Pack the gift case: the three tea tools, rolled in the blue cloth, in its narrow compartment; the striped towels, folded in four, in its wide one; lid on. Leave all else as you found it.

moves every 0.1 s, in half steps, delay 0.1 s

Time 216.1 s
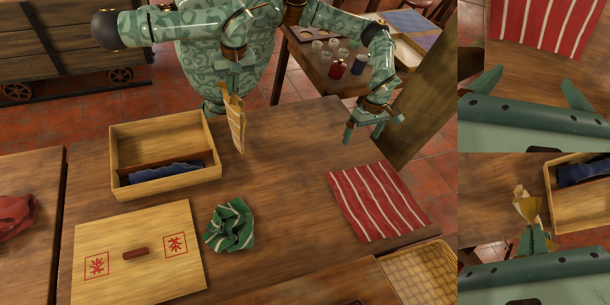C553 R501638405500600499404500473004e428587399 L616681394504598483403500474110e632628474

R440486512e440504516
R440486512
R442486513
R442486513
R444492508
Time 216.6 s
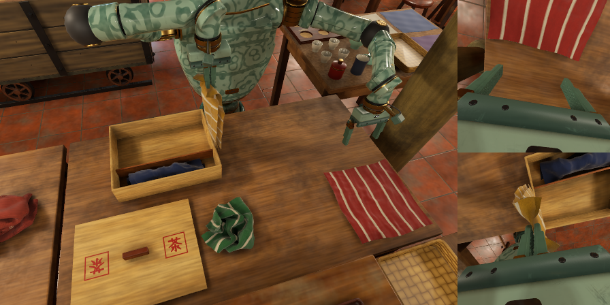C553 R486635408500600499404500473004e412588405 L616681394504598483403500474110e632628473

R448500500
R451502495500500500500
R450500497
R449500499
R450502497
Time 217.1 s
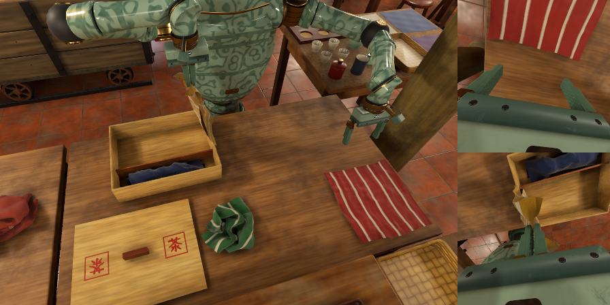C553 R471634408501600499404500473004e398591412 L616681394504598483403500474110e632628474

R450502497
R452500498
R452500498
R450502497e464506540
R450502497e464494549
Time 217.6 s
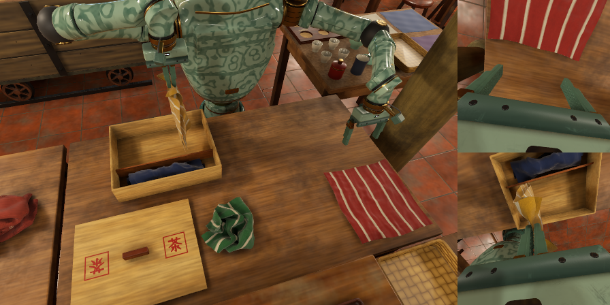C553 R457635407501600499404500473004e387597420 L616681394504598483403500474110e632628474

R453502499e468500544
R470510498e480508526
R485520499
R491524500
R491524500
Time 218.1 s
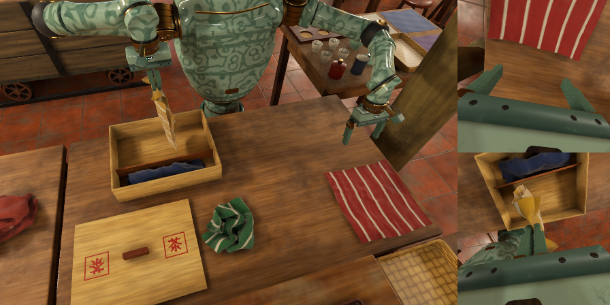C553 R446637406500600499404500473004e379598429 L616681394505598483403500474110e632628474

R491524500
R491524500
R492524498
R494522499
R496512500
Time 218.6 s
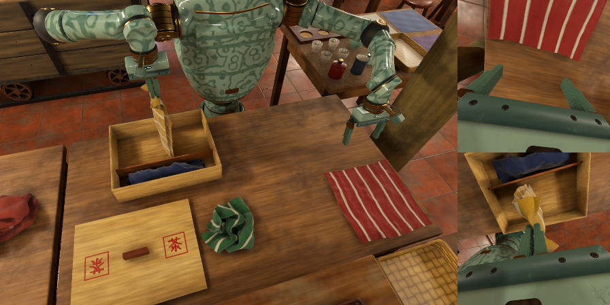C553 R444645406500600500404500473004e377603431 L616681394505598483403500474110e632628474

hold
R499500502
hold
hold
hold
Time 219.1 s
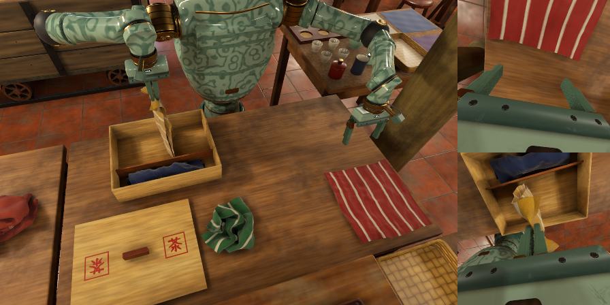C553 R443646406500600499404500473004e376604431 L616681394505598483403500474110e632628474

hold
hold
hold
hold
hold
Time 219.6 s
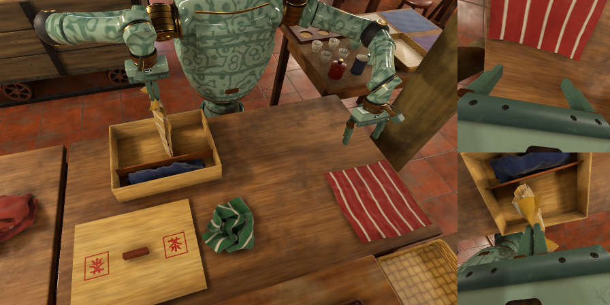C553 R443646406500600499404500473004e376604431 L616681394505598483403500474110e632628474

hold
hold
R495508502
R492518503
R492522503502500501500
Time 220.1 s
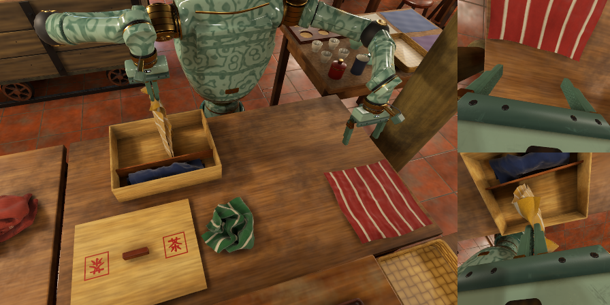C553 R443647406500600499404500473004e376605431 L616681394505598483403500474110e632628474

R494522504
R504522505
R517520506
R523520507
R525522508
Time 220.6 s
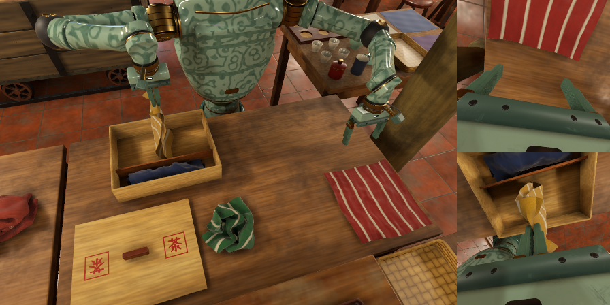C553 R443653407500600500404500473004e376607431 L616681394505598483403500474110e632628474

R525520508
R523518507
R525518508
R526520506
R526520506
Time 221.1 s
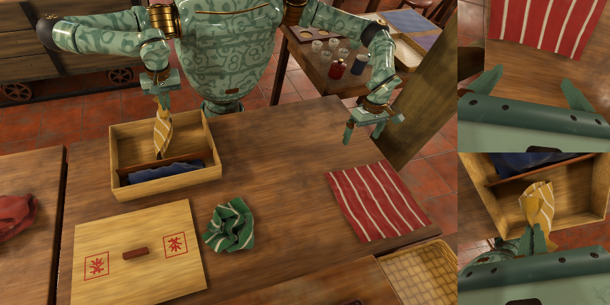C553 R449659408500600500404500473004e380605425 L616681394505598483403500474110e632628474

R525520508
R523520507
R523520507
R523522507
R523524507
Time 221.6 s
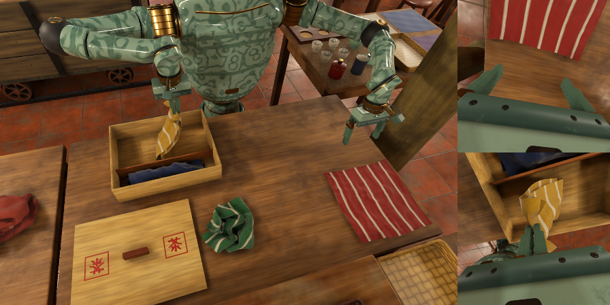C553 R457665411500600500404500473004e386604418 L616681394505598483403500474110e632628474

R523524507
R526522506
R526522506
R523522507
R521524506
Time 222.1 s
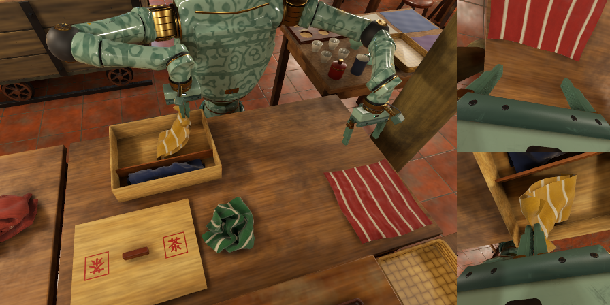C553 R464672412500600500404500473004e393604411 L616681394505598483403500474110e632628474

R521524506
R523524507
R523524507
R523526507
R521524506
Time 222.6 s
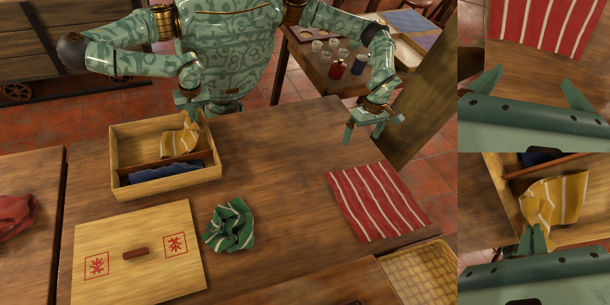C553 R471679414500600501404500473004e401606405 L616681394505598483403500474110e632628474

R513512505
R504502502
hold
hold
R492478498
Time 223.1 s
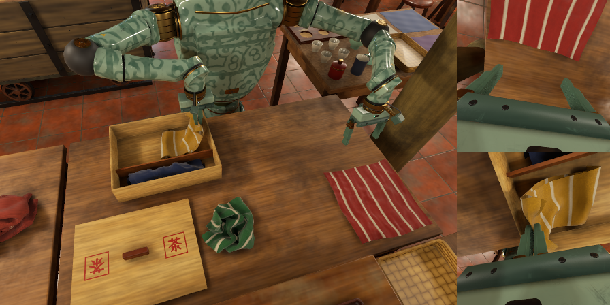C553 R474682415500600501404500473004e405608402 L616681394505598483403500474110e632628474

R484458496
R479450498
R479450498499500502500
R479452496
R480452494
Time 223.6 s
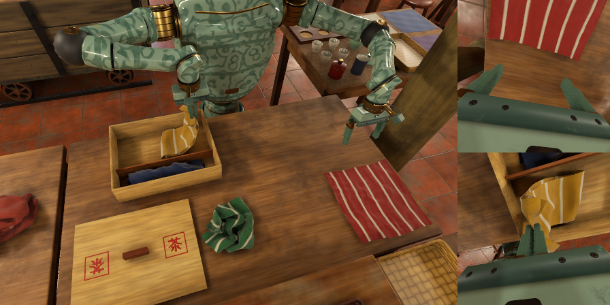C553 R469672414500600500404500473004e399602407 L616681394505598483403500474110e632628474

R478456495
R476458494
R476460494
R476462494
R476462494
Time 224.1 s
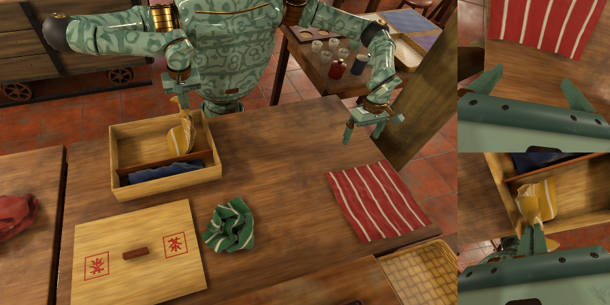C553 R463660412500600500404500473004e391598415 L616681394504598483403500474110e632628474

R476460494
R475460496
R475462496
R474472494500500500500
R472482493
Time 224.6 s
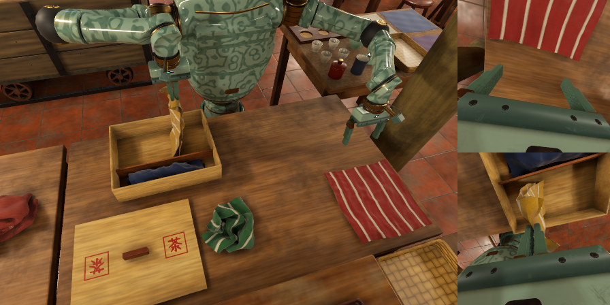C553 R456649411500600500404500473004e385597422 L616681394504598483403500474110e632628474

R470488493
R470488493
R472486493
R472488493
R470494493
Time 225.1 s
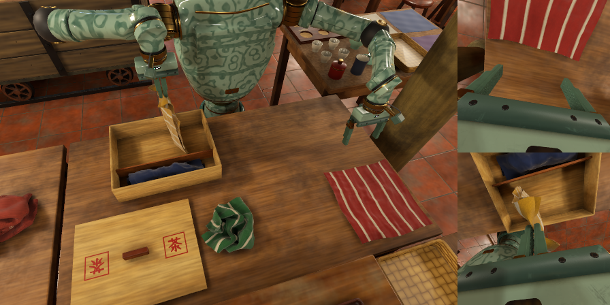C553 R449646408500600500404500473004e379600428 L616681394504598483403500474110e632628474

R467498494
R466500492
R468500493
R468500493
R466502492
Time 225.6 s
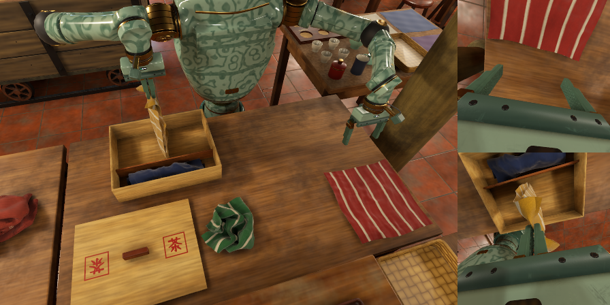C553 R441645406500600500404500473004e375606433 L616681394504598483403500474110e632628474

R468502493
R470500493
R476500494
R486502497
R490502497
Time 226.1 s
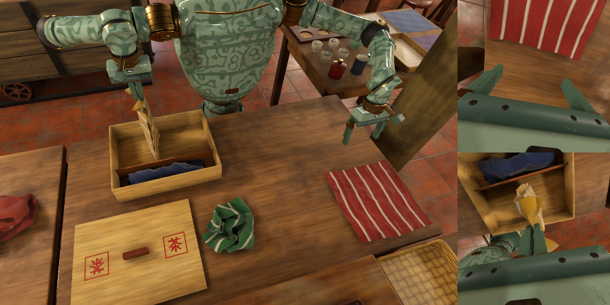C553 R432645404500600500404500473004e371611438 L616681394504598483403500474110e632628474

R490502497
R494502499
R497500501
hold
hold
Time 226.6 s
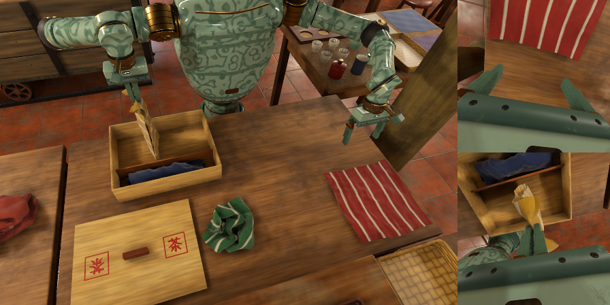C553 R429646403500600500404500473004e371613439 L616681394505598483403500474110e632628474

hold
hold
hold
R502500501
R507506504
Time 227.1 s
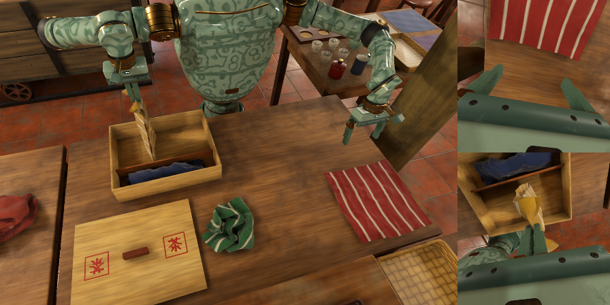C553 R430646403500600500404500473004e371613439 L616681394505598483403500474110e632628474

R513512505
R517514506
R517514506
R518510505
R520506506
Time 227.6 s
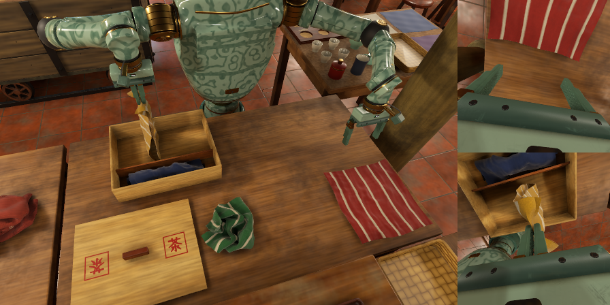C553 R433649404499600500404499473004e372612438 L616681394505598483403500474110e632628474

R521506506
R523506507
R521504506
R521504506
R520504506
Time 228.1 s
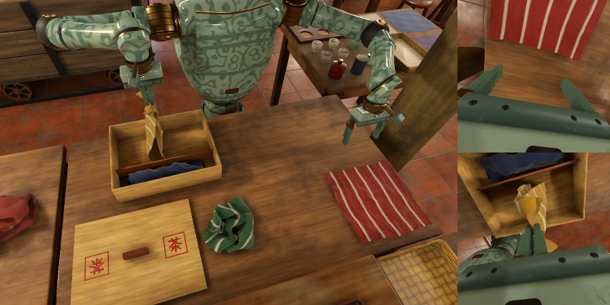C553 R439651405499600500404499473004e374609434 L616681394505598483403500474110e632628474

R517504506e506486492
R517504506e509482491
R520502506
R520502506
R517504506
